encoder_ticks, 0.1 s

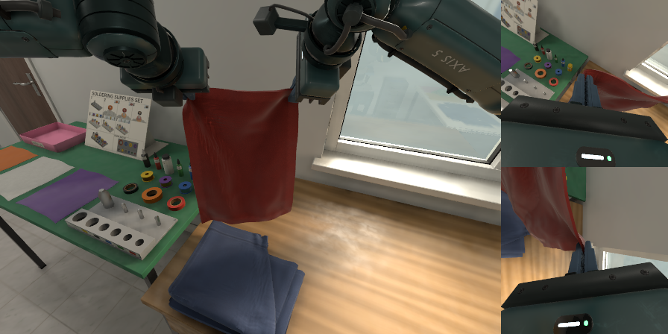R joints 101 30 -66 104 -115 94 -22, 533 -83 1268, 71 12 -69, 70 -5 71, 3. L joints 129 37 -102 114 67 -76 -98, 530 119 1271, 84 0 -54, 0 -100 1, 3. Torso joints 440. Base. Head 0 34. Camera 118 0 1386, 82 0 -57, 0 -100 0
3202,2392,1293,3232,744,3122,1803,3,3521,2473,886,3348,2809,1187,932,3,440,0,0,2048,2049,2440

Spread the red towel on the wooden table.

3213,2389,1294,3221,752,3125,1796,0,3529,2470,891,3337,2822,1184,921,0,413,0,0,2048,2049,2440
